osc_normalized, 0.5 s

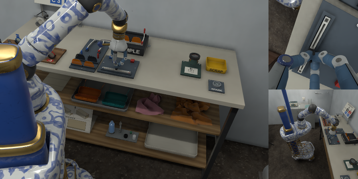R 350 -391 48, -11 4 -99, 88 -47 -11, 0, tips 0 -7 146, 2 3 143, -5 7 145. Base. Camera -744 -221 798, 75 -19 -63, -18 -98 7

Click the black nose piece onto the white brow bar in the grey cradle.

[-0.003, -0.006, -0.011, 0.002, 0.000, -0.078, 0.99, 0.000, -0.105, 0.059, 0.120, 0.069, 0.085, -0.102, 0.061, 0.090, 0.000, 0.000, 0.000]
